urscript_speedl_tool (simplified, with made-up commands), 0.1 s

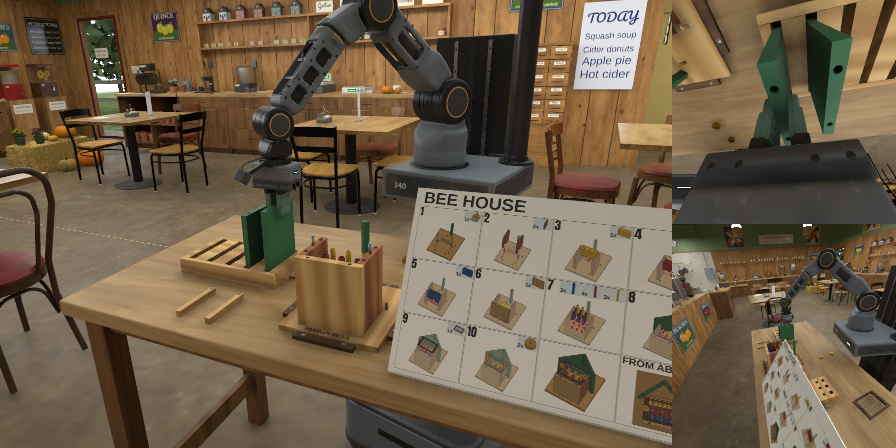R -137 308 999, 0 100 0, -91 0 42, 14. Base. Camera 468, -1 33 94, 100 3 0

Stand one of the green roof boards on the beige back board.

speedl(in_tool([-0.002, -0.007, -0.140, 0.00, 0.00, 0.00]), a=5)
rq_move(236)
set_base([0.000, 0.000, 0.00])
